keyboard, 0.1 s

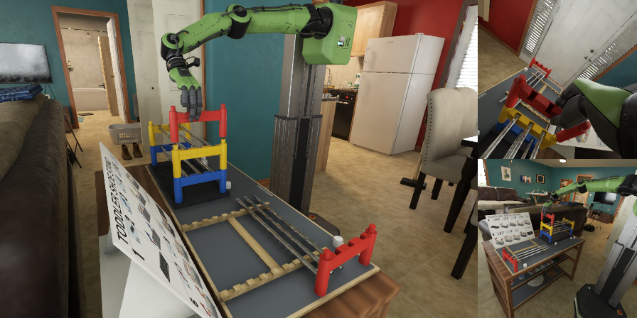R -137 135 755, 2 100 -6, 53 -6 -85, 12, tips 15 38 125, 21 66 127, 3 65 130, -10 40 66. Base. Camera 441, 1 34 94, 100 -3 0

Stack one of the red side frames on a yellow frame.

> x12
